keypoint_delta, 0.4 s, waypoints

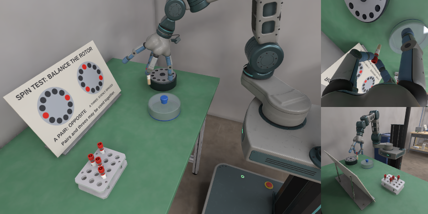R -66 447 759, -41 91 2, -5 0 -100, 11, tips 0 -15 157, 99 0 156, 0 15 157, -99 0 156. Camera 610, -2 65 76, 100 4 0

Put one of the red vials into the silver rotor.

R544514655502499497500499520t500509495i500500500m500484491r500500500
